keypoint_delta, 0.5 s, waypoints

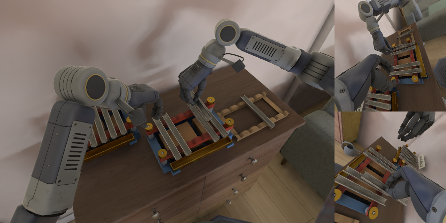R 52 528 469, 2 100 0, -90 2 -43, 0, tips 15 39 124, 24 52 125, 5 52 125, -10 43 56, -22 42 51. L -78 444 332, 0 100 0, -65 0 -76, 26, tips 15 -26 124, 24 -67 125, 7 -67 126, -10 -40 66, -21 -39 59. Base. Camera 1588, -5 78 62, 100 7 0

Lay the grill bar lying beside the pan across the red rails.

R488525434499500495499499495t501511496i499496498m500493497r500500500l501499500 L500500500503499503497500496t500500500i500500500m500500500r500500500l500500500 B500500500
